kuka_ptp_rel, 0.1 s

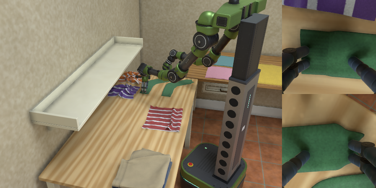R joints 0 22 68 34 -70 116, 635 -165 21, -1 -2 -100, -53 -85 2, 59, tips 0 -39 145, 12 38 147, -12 38 146. L joints -4 28 58 36 -69 111, 659 119 21, -1 2 -100, 42 -91 -2, 60, tips 0 39 145, 12 -38 146, -12 -38 147. Torso joints 678. Base. Camera -659 1669 1182, 57 -64 -51, -76 -65 -2

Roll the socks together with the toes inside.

R: PTP_REL {A1 0.00, A2 0.10, A3 -0.42, A4 0.07, A5 0.26, A6 -0.20}
R: GRIP(59.5)
L: PTP_REL {A1 0.08, A2 0.16, A3 -0.52, A4 0.10, A5 0.24, A6 -0.29}
L: GRIP(59.7)
